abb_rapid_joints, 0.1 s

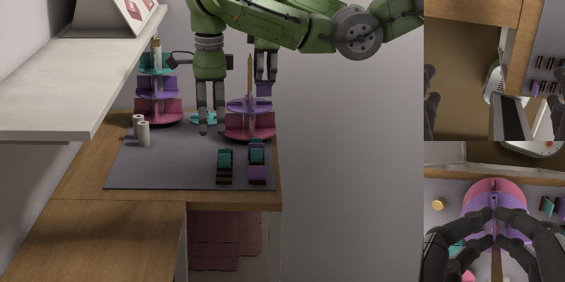R joints -4 -34 59 86 127 140 23, 400 -171 175, 4 2 -100, -30 95 1, 0, tips 18 -8 146, 18 7 146, -18 7 146, -18 -7 146. L joints 17 -31 83 60 122 145 -147, 432 301 231, 0 0 -100, 30 -95 0, 126, tips 18 74 147, 18 -74 147, -18 -74 147, -18 74 147. Torso joints 841. Base. Camera 88 1607 721, 23 -90 -37, -97 -25 -1
T_ROB_R: MoveAbsJ [-4.0,-33.5,58.9,85.9,127.0,140.2,22.7], vmax, fine, tool0;
T_ROB_R: g_MoveTo 0.0;
T_ROB_R: Set_thumb [18.4,-7.6,146.0];
T_ROB_R: Set_index [18.4,6.9,146.1];
T_ROB_R: Set_middle [-18.4,7.1,146.3];
T_ROB_R: Set_ring [-18.4,-7.3,146.2];
T_ROB_L: MoveAbsJ [16.5,-31.1,82.8,59.6,122.5,144.9,-146.6], vmax, fine, tool0;
T_ROB_L: g_MoveTo 126.1;
T_ROB_L: Set_thumb [18.4,74.0,146.6];
T_ROB_L: Set_index [18.4,-74.1,146.5];
T_ROB_L: Set_middle [-18.4,-74.1,146.5];
T_ROB_L: Set_ring [-18.4,74.1,146.5];
Set_torso [840.6];
Set_base [0.0,0.0,0.0];

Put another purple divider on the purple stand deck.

T_ROB_R: MoveAbsJ [-4.1,-34.5,60.3,85.0,127.8,138.9,23.6], vmax, fine, tool0;
T_ROB_R: Set_thumb [18.4,5.2,140.0];
T_ROB_R: Set_index [18.4,-12.0,136.1];
T_ROB_R: Set_middle [-18.4,-12.4,136.5];
T_ROB_R: Set_ring [-18.4,12.3,136.4];
T_ROB_L: MoveAbsJ [16.6,-31.4,82.9,59.8,122.4,144.9,-146.7], vmax, fine, tool0;
Set_base [-0.1,-0.2,0.0];
